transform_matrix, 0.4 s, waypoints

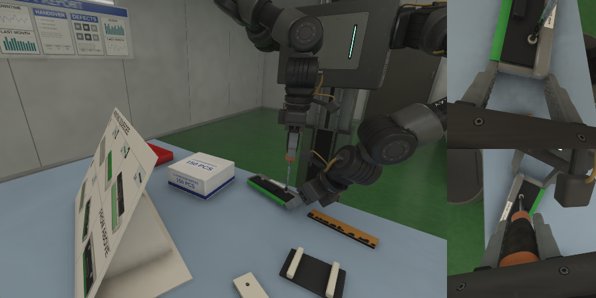R 450 31 158, 0 0 -100, 95 31 0, 29. L 467 72 18, -19 -58 -79, -95 31 -1, 58. Base. Camera 1035 232 392, -75 -56 -36, -60 80 0
right matrix: -0.310 0.951 0.000 0.450 0.951 0.310 -0.002 0.031 -0.002 -0.001 -1.000 0.158; gripper: 0.029
left matrix: -0.252 -0.949 -0.189 0.467 -0.748 0.315 -0.584 0.072 0.614 -0.006 -0.789 0.018; gripper: 0.058
base: 0.000 0.000 0.000

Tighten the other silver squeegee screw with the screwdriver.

right matrix: 0.630 0.777 -0.003 0.453 0.777 -0.630 -0.002 0.030 -0.004 -0.001 -1.000 0.155; gripper: 0.000
left matrix: -0.251 -0.949 -0.191 0.467 -0.749 0.315 -0.583 0.072 0.613 -0.003 -0.790 0.017; gripper: 0.048
